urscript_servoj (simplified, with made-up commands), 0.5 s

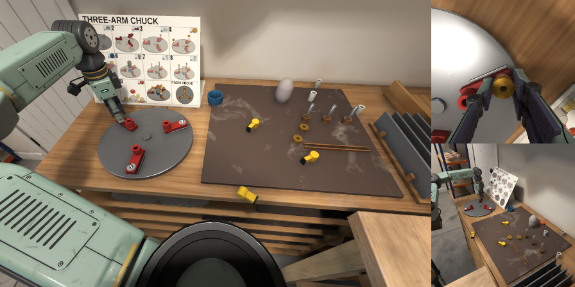R joints -72 111 96 81 69 88 -126, 725 297 910, 0 0 -100, 88 47 0, 27. Torso joints 613. Camera 232 -4 1337, 63 -4 -78, -6 -100 0
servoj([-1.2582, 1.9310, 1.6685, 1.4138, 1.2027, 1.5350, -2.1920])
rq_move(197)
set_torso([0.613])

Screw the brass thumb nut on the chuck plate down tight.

servoj([-1.2643, 1.8582, 1.5833, 1.4111, 1.2851, 1.6017, -1.1150])
rq_move(218)
